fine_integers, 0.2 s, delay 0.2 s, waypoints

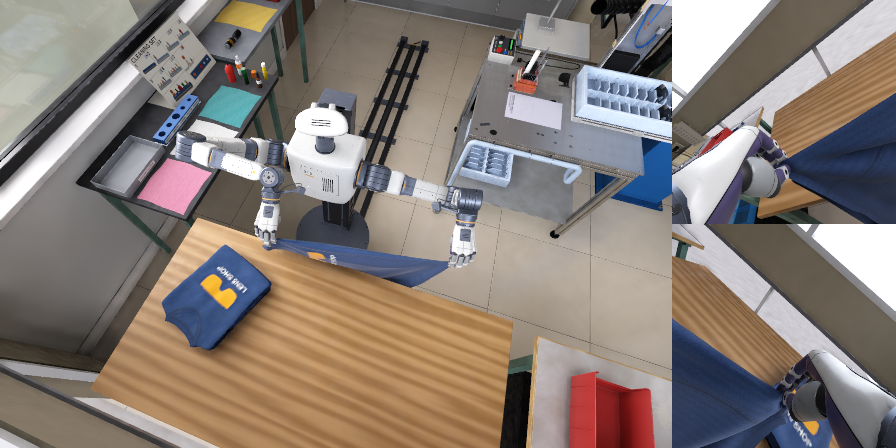R 450 -58 242, 25 4 -97, 95 16 26, 0, tips 8 53 118, 18 56 125, 3 63 127, -12 54 122, -28 55 109. L 344 554 241, 26 4 -97, -95 -17 -26, 0, tips 15 -51 120, 18 -61 126, 4 -56 124, -12 -52 122, -28 -54 109. Base. Camera 886 319 1333, -45 -15 -88, -30 95 -1
45011,-5813,24201,19053,22638,2974,0,820,5251,11838,1803,5645,12469,291,6339,12708,-1223,5352,12205,-2785,5499,10948,34389,55366,24109,-22456,18872,-2536,0,1468,-5111,11951,1827,-6089,12628,361,-5645,12428,-1211,-5193,12170,-2765,-5407,10944,0,0,0

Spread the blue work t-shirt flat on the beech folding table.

45416,-4621,23584,19069,22691,2952,0,1961,7600,10444,2002,3693,11577,505,4844,11992,-1217,5382,12183,-2785,5588,10950,35362,56667,23503,-22459,18873,-2542,0,1966,-7517,10437,1992,-3633,11580,459,-4737,11993,-1212,-5188,12171,-2758,-5404,10945,-74,5,1
